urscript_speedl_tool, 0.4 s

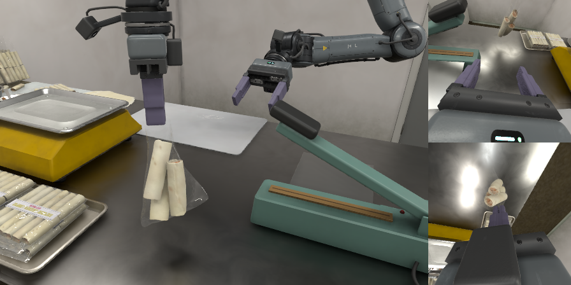R -89 183 475, 3 100 -6, 9 -7 -99, 2. L 94 238 716, -46 47 -75, -85 0 53, 80. Base. Camera 433, 0 43 90, 100 -1 0

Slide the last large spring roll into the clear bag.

speedl(in_tool([0.019, 0.044, -0.001, -0.20, 0.04, -0.56]), a=5) # right
rq_move(255) # right
speedl(in_tool([-0.010, -0.009, -0.025, -0.01, -0.06, 0.00]), a=5) # left
rq_move(38) # left
set_base([0.000, 0.000, 0.000])
